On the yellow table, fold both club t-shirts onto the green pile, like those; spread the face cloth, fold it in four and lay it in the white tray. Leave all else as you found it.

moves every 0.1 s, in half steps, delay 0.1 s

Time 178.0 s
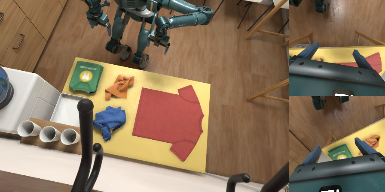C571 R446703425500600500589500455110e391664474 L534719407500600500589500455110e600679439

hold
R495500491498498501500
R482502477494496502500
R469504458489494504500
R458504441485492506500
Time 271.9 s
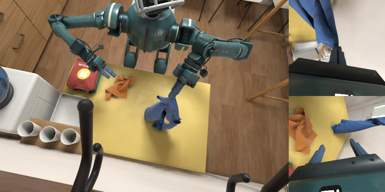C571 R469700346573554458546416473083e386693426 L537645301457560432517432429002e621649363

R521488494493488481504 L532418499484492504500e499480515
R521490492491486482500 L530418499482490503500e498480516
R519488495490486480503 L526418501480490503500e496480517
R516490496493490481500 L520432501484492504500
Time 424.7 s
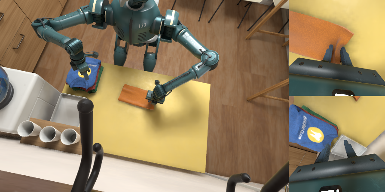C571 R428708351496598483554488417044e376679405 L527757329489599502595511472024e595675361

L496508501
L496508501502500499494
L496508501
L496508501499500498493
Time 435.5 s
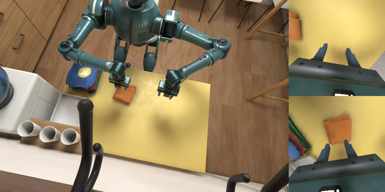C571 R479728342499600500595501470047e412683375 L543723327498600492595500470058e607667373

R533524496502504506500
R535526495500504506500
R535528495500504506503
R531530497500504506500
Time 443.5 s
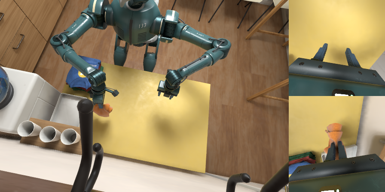C571 R452716309493594466498466406010e405678379 L543723327498600492595500470058e607667373

hold
hold
hold
hold
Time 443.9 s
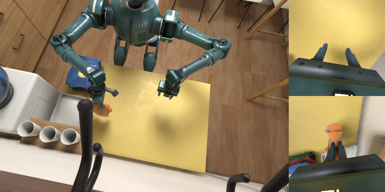C571 R452716309493594466498466406010e404678379 L543723327498600492595500470058e607667373

hold
R485500495497504499500
R470500490493506498500
R454500486489510498500
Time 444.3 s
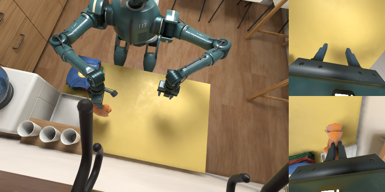C571 R449716308493593465496464407010e402678381 L543723327498600492595500470058e607667373

R442500484484512498500
R433502483484512498500
R434502485484512498500
R435502486485510499500
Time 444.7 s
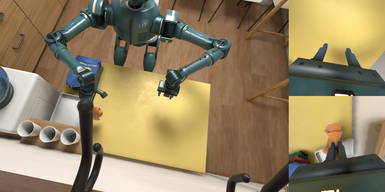C571 R437716304491589456489455411010e396679384 L543723327498600492595500470058e607667373

R434502489485508499500
R435502493487506499500
R436502495489504500500
R434504495489504500500
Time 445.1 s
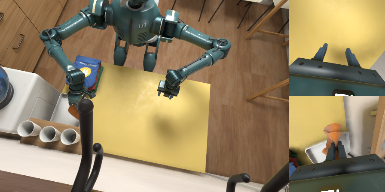C571 R423717302489585448484447417010e388682391 L543723327498600492595500470058e607667373

R433506494489504500500
R435506493490502502500
R434508491490502502500
R436514490490502502500
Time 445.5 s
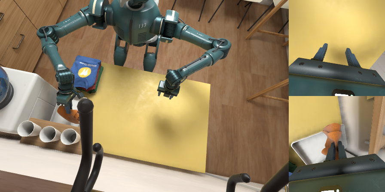C571 R406718301487581442483441421010e380685399 L543723327498600492595500470058e607667373

R440516489492500501500
R451516491494500500500
R469512493
R483506496496502501500
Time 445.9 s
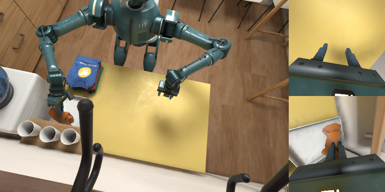C571 R397722299487578439483438424010e378687402 L543723327498600492595500470058e607667373

hold
R500500500498500501500
hold
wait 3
R498504494498500501500
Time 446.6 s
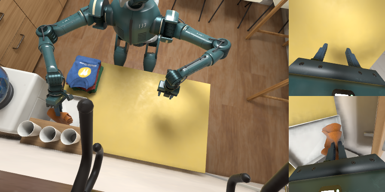C571 R395722299487578439483437424010e377688402 L543723327498600492595500470058e607667373

R496508489
R494516483496500501500
R492520479494500500500e505504490
R492524479
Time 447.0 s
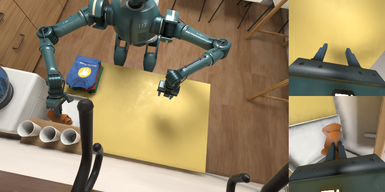C571 R394725296486577438484436425010e378689401 L543723327498600492595500470058e607667373

R493524481496500500500
R495528487496500501500
R497530493
R502526506500500500500
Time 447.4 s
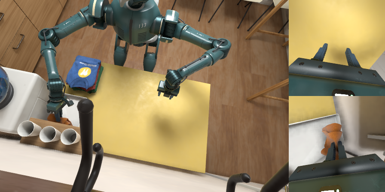C571 R393732292486576436484434426010e380691399 L543723327498600492595500470058e607667373

R505522519504500499500
R504520528506500498500
R504520528507500497500
R506520528508502499500
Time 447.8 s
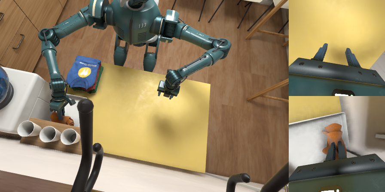C571 R394736297487578439484438423010e378693402 L543723327498600492595500470058e607667373

R506520528508502499500
R505516524507500497500
R504510516506500498500
R503506507
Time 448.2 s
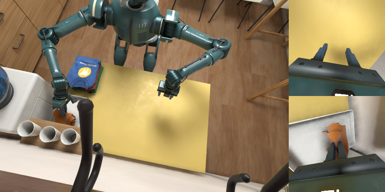C571 R395739302488581443483442421010e377693404 L543723327498600492595500470058e607667373

hold
R498500501502500499500
hold
hold
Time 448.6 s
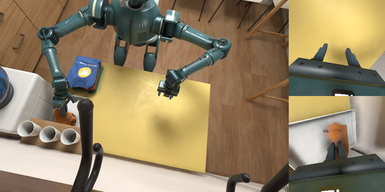C571 R395740303488582444483443420010e376693404 L543723327498600492595500470058e607667373

hold
R501496502502500499500
R502490506504500499500
R504484509504500499500
R503480514506500500500
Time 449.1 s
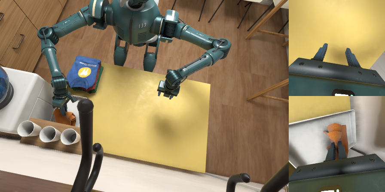C571 R396738304489583445483444419010e376692404 L543723327498600492595500470058e607667373

R503480518508500499500
R506484521509500496500
R506490526512500498500
R506496526514500497500
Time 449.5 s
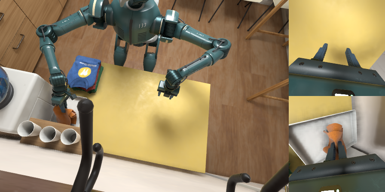C571 R396734308489586449482448416010e376691405 L543723327498600492595500470058e607667373

R506504526514502497500
R506510528516502496500
R504510522512500498500
R503508514508500499500
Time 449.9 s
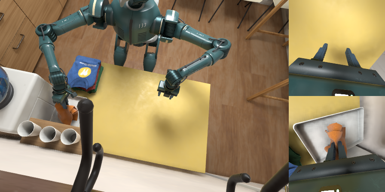C571 R398735314491590458481457412010e375690406 L543723327498600492595500470058e607667373

R501506508506500500500
hold
hold
hold
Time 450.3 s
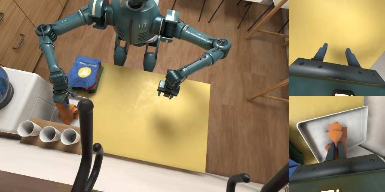C571 R398736315491591460481459411010e375690406 L543723327498600492595500470058e607667373

hold
hold
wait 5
R501496504
R501488508
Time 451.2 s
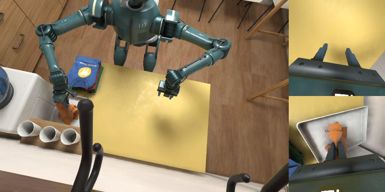C571 R398736315491591460481459411010e375690406 L543723327498600492595500470058e607667373

R502480512
R504476516
R504474516
R504472516
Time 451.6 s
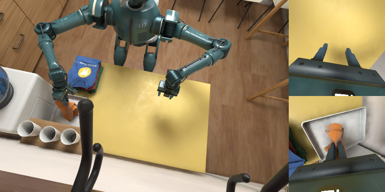C571 R398732317491591460481459411010e374688407 L543723327498600492595500470058e607667373

R504472516
R503474514
R502478510
R500486506
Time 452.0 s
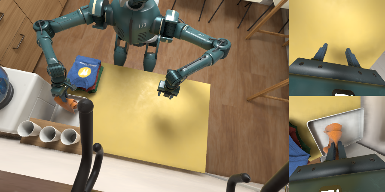C571 R399726320491591460481459411010e373686409 L543723327498600492595500470058e607667373

R500492504
hold
hold
hold
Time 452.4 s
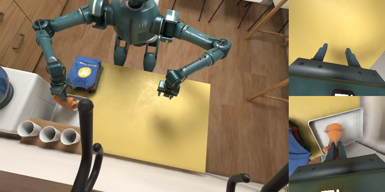C571 R399724321491591460481459411010e373686410 L543723327498600492595500470058e607667373

hold
hold
hold
hold
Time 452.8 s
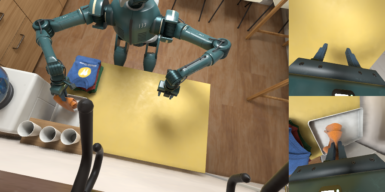C571 R399724321491591460481459411010e373686410 L543723327498600492595500470058e607667373

hold
hold
hold
hold
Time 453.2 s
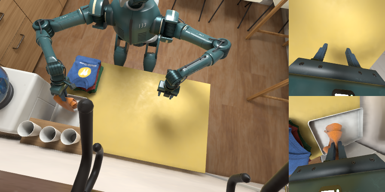C571 R399724321491591460481459411010e373686410 L543723327498600492595500470058e607667373

hold
hold
hold
hold
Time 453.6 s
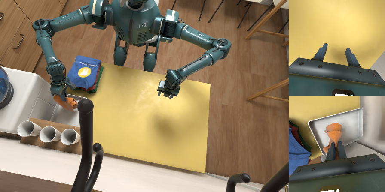C571 R399724321491591460481459411010e373686410 L543723327498600492595500470058e607667373

hold
R500506500
R500514500
R499520498
R500524496
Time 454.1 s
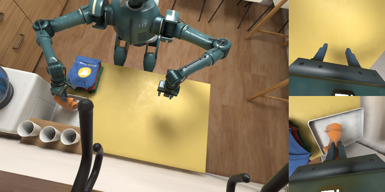C571 R399726321491591460481459411010e373686410 L543723327498600492595500470058e607667373

R500528496
R500528494
R498522488e504504494
R496520484502500499500e506502489
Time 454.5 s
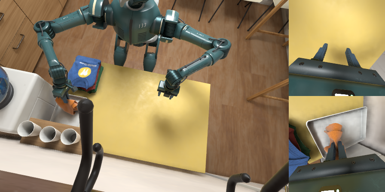C571 R399731320491591460481459411010e373688409 L543723327498600492595500470058e607667373

R495518482504500499500e507504484
R497516480e510504481
R496514478504500499500e512502480
R496512478
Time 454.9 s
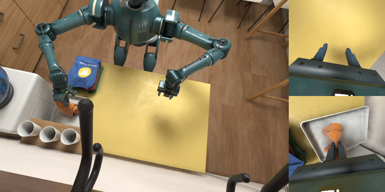C571 R398735316492592462480461410010e375689406 L543723327498600492595500470058e607667373

R495512476
R495510476503500501500
R495508482
R498506488502500499500
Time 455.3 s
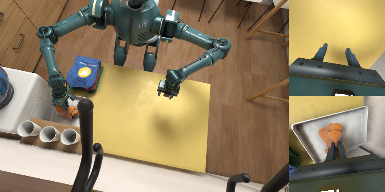C571 R397738310492593463481462410010e378690401 L543723327498600492595500470058e607667373

R498504494
hold
hold
R499502496502500499500
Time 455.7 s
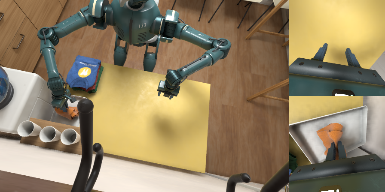C571 R397739309492593463480462410010e379690401 L543723327498600492595500470058e607667373

R498506490504500499500
R498510484
R495512481504500500500
R495514481506500500500
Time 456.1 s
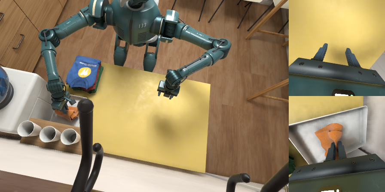C571 R396740306493593464480464409010e380691398 L543723327498600492595500470058e607667373

R497516480506500500500
R497518482504500499500
R495518482504500499500
R495518482506500498500
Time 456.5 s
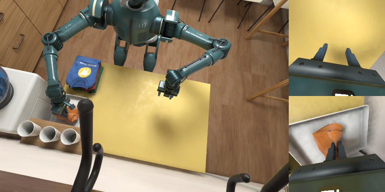C571 R395744302493594468480467408010e384692394 L543723327498600492595500470058e607667373

R498520484506500500500
R497522486504500500500
R498522488
R499518492502500499500
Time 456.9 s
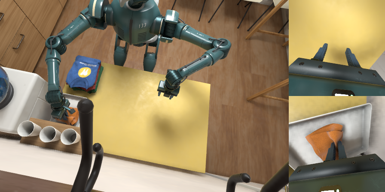C571 R394749298494595471480470407010e390694389 L543723327498600492595500470058e607667373

R499514496
R499508498
R500502500502500499500
hold
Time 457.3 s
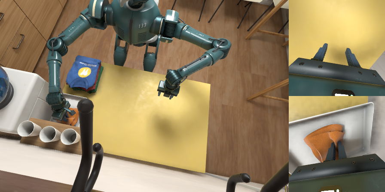C571 R394751297494596471480470407010e391695388 L543723327498600492595500470058e607667373

hold
R500502500502500499505
hold
R500502500500500500510
R497500499501500502505
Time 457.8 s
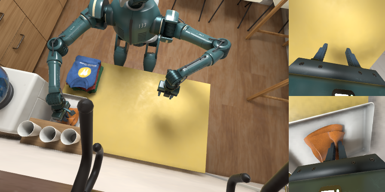C571 R394751297494596471480471406011e391695388 L543723327498600492595500470058e607667373

R497498497501500502505
R500498496500500500500
R499498496500500500520
R499496496
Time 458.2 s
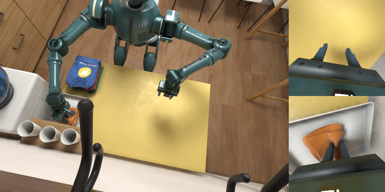C571 R394751297494596472480471406030e392695387 L543723327498600492595500470058e607667373

R500490496500500500505
R502476499
R501464504500500500505
R502460510
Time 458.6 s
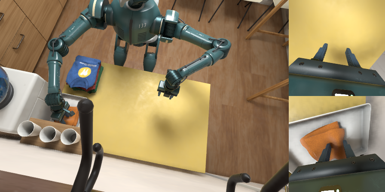C571 R394748296494596472480471406039e392693387 L543723327498600492595500470058e607667373

R505462518502500499504
R506464521
R507466523502500499506
R507466525504500499500
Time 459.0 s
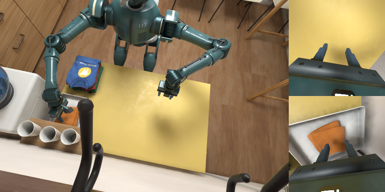C571 R395740300494596472480471406048e389690389 L543723327498600492595500470058e607667373

R509466524504500499507
R509468524506500498500
R510468526507500497506
R510468526506500500500
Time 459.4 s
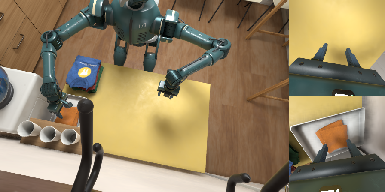C571 R397731306495597475480475405065e386686393 L543723327498600492595500470058e607667373

R509468524506500500503
R508474521
R506484515504500499500
R503492507
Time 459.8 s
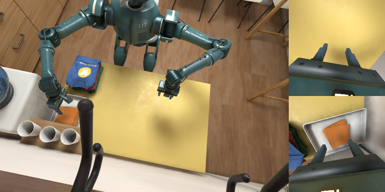C571 R399726310495598479480478405070e384683394 L543723327498600492595500470058e607667373

hold
hold
hold
R505486507503494501506 L501494504502500499507
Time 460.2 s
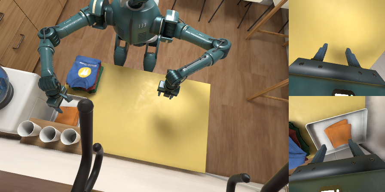C571 R399725311496598480480479404070e384683394 L543723327498600492595500470058e607667373

R510470515504488500515 L500488506506500498517
R522458528507484502500 L502480510507500497500
R528454539510482503513 L503476514510500498508
R534454543509478501500 L504476516508500499500
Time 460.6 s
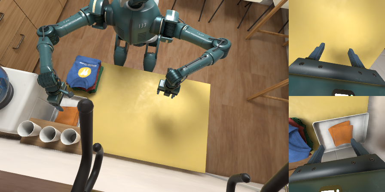C571 R403716317496599484491484402092e384679395 L544719330499600497595500470081e607666373

R534458543507476502504 L504476516506500498505
R535464540507474502500 L503478514e501486508
R537466540507472502504 L502480512502500499504
R540468543509470501500 L503480514
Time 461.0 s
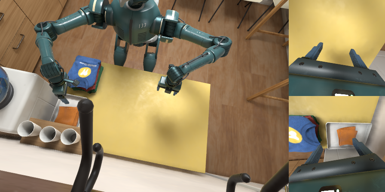C571 R410709325498599488508488401100e383676397 L544715332500600500595500470090e607664374

R545470545509468501504e500478506 L504480516500500500505
R548470546507468502500e500468511 L504478516
R547470550507468502504e499462515 L505476518500500500505
R545474549507470502500e502464512 L503478518
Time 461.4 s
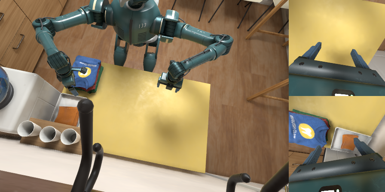C571 R420702335499600493532494406108e383671399 L545710336500600500595500470100e608662376

R541480546507470502500e502468512 L502480516
R542482548506468500500e501474513 L505480518
R541482551504468499500e501476513 L505478519500500500504
R539482551504468499500e500482511 L504476522
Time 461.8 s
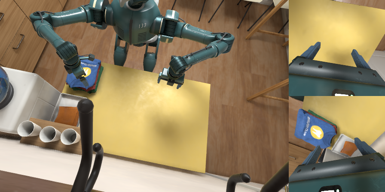C571 R430696348499600497557498418108e383663402 L546705340500600500595500470104e610661379

R538484550504470499500e500488506 L504476522
R536488548504470500500e501486508 L506478521
R533490547503470501500e501476515 L506480521500498500503
R528494539502474499500e502480512 L503484518
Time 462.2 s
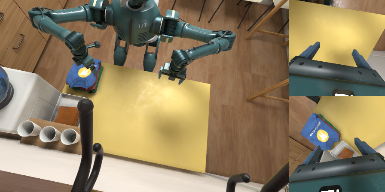C571 R438694359499600499574500433108e383659405 L547700345500600499596500471107e611661382

R517498528502482499500 L502490512
R508500514502492499500 L501494504
L501498502
hold
